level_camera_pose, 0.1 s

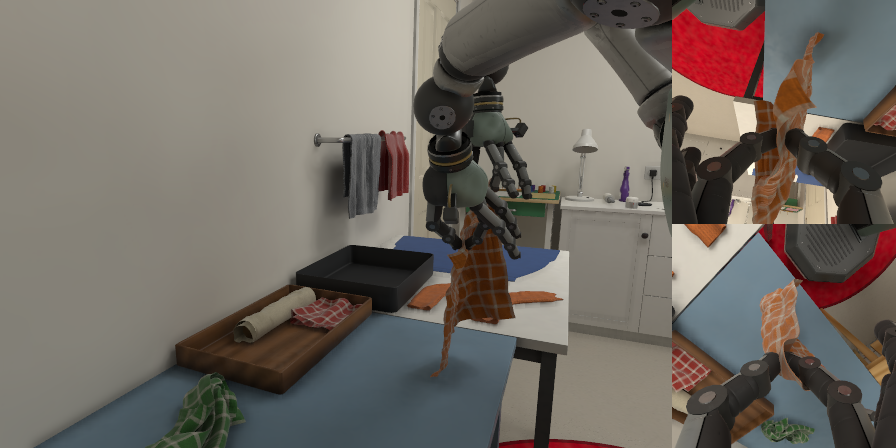R 286 109 893, 2 100 -8, 46 -8 -89, 0, tips 0 -10 145, 23 77 145, 0 3 148, -23 89 140. L 200 167 723, 26 87 42, -92 8 39, 0, tips 0 10 145, 23 -78 145, 0 -8 147, -23 -78 145. Camera 448, 0 19 98, 100 0 0
R572527473502600492546492411000t500500500i500500500m500500500r500500500 L550542431526587542408508539000t500500500i500500500m500500500r500500500

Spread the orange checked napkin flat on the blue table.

R575529472503600491559491420000t500511494m500481490r500501499 L553540428524591533409509541000t500489494m500518491r500500501
